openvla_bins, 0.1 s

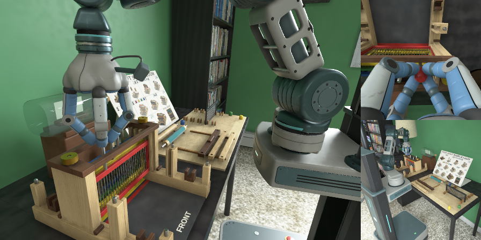R -158 32 412, -5 95 31, -92 7 -38, 14, tips 0 -17 156, 17 0 156, 0 17 156, -17 0 156. Base. Camera 388, 2 -94 -33

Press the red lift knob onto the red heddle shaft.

128 127 128 129 128 126 0 128 128 128 128 128 128 128 128 128 128 128 128 128 128 128
